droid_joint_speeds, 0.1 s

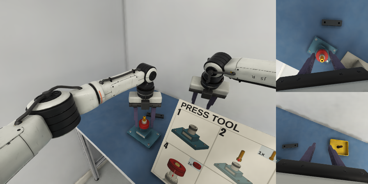R joints 103 29 -110 72 -99 70 66, 669 -242 1010, 40 -15 -90, -35 -94 0, 55. L joints 84 -3 -83 40 81 -90 -133, 592 19 937, 0 0 -100, 8 -100 0, 60. Torso joints 403. Base. Camera 159 8 1393, 84 8 -54, 9 -100 0

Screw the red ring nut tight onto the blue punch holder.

[0.02, 0.00, 0.01, -0.01, 0.02, 0.02, -0.02, 0.57, 0.16, -0.02, -0.36, -0.11, 0.40, 0.13, 1.98, 0.53, -0.013, 0.000, 0.000, 0.00]
